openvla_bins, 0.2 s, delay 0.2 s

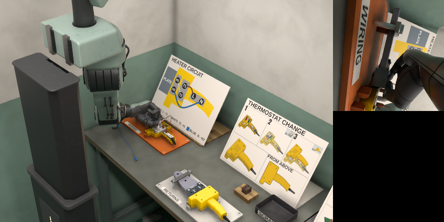R -28 53 2349, 85 52 -6, 41 -60 68, 0, tips 20 44 129, 25 66 132, 8 54 76, -14 52 68. Camera 1396, -1 -84 -55

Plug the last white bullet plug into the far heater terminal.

127 126 128 128 128 128 1 128 127 128 128 129 128 128 128 128 128 128 128
